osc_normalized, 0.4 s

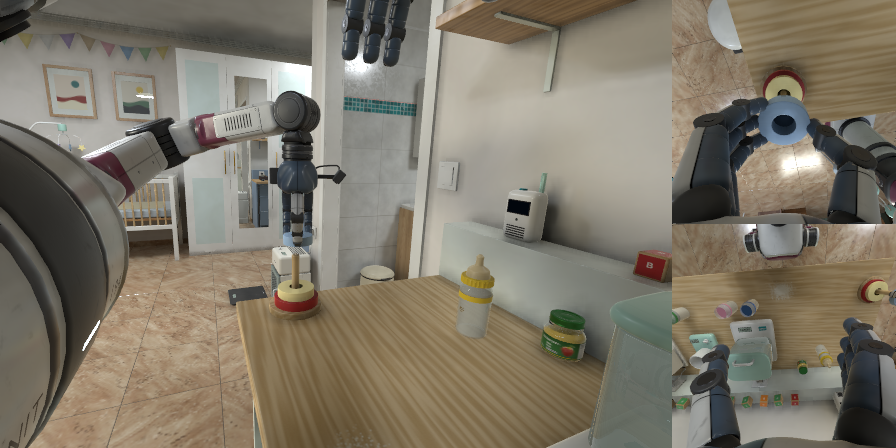R 460 -3 430, 0 0 -100, 0 100 0, 126, tips 0 -75 145, 23 74 147, 0 74 147, -23 74 147. L 470 378 164, 1 0 -100, -26 -96 0, 50, tips 0 34 144, 23 -26 146, 0 -34 146, -23 -25 145. Camera 302 -240 324, 37 91 -21, 93 -37 3

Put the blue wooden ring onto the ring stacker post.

[0.000, 0.000, 0.000, 0.000, 0.000, 0.000, -1.00, 0.000, 0.000, 0.000, 0.000, 0.000, 0.000, 0.000, 0.000, 0.000, 0.000, 0.000, 0.000, -0.008, 0.009, -0.049, 0.000, 0.000, 0.000, 0.43, 0.000, 0.000, 0.000, 0.000, 0.000, 0.000, 0.000, 0.000, 0.000, 0.000, 0.000, 0.000]
